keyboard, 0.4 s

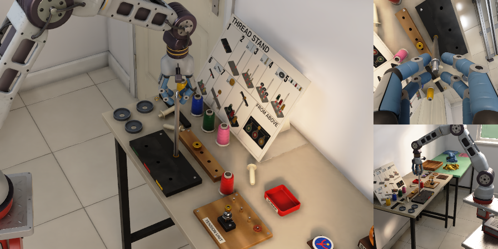R 1 1123 1386, 0 100 0, -100 0 -7, 15, tips 18 -15 147, 18 17 147, -18 15 147, -18 -16 147. Camera 1363, 2 66 75, 100 -3 0

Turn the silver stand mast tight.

> a3 s1 q11 x15 thumb 0 12 -6 index 0 -18 -9 middle 0 -19 -9 ring 0 19 -9
